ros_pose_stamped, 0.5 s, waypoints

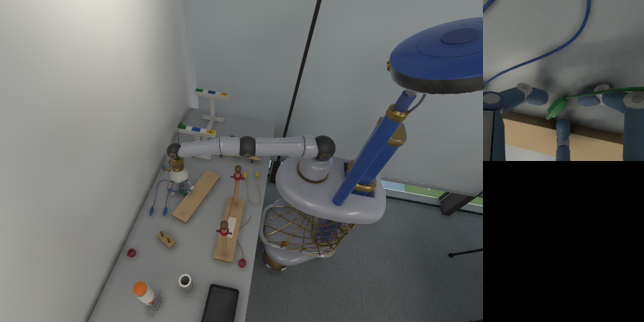R 688 186 5, -7 20 -98, -68 -72 -10, 41, tips 0 -30 133, 24 14 132, -25 13 132. Base. Camera 308 847 1175, 8 -62 -78, -98 -19 5
pose: {position: {x: 0.6885, y: 0.1855, z: 0.0052}, orientation: {x: -0.926, y: 0.362, z: 0.069, w: 0.082}}
gripper: {position: 0.0413}
thumb: {thumb_x: 0.0000, thumb_y: -0.0295, thumb_z: 0.1329}
index: {index_x: 0.0245, index_y: 0.0141, index_z: 0.1322}
middle: {middle_x: -0.0247, middle_y: 0.0134, middle_z: 0.1323}
base: {forward: 0.0000, left: 0.0000, turn_left: 0.000}

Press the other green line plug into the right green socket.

pose: {position: {x: 0.6889, y: 0.1865, z: 0.0029}, orientation: {x: -0.926, y: 0.362, z: 0.067, w: 0.082}}
gripper: {position: 0.0257}
thumb: {thumb_x: 0.0000, thumb_y: -0.0217, thumb_z: 0.1324}
index: {index_x: 0.0168, index_y: 0.0101, index_z: 0.1323}
middle: {middle_x: -0.0172, middle_y: 0.0098, middle_z: 0.1322}
base: {forward: 0.0000, left: -0.0001, turn_left: 0.000}
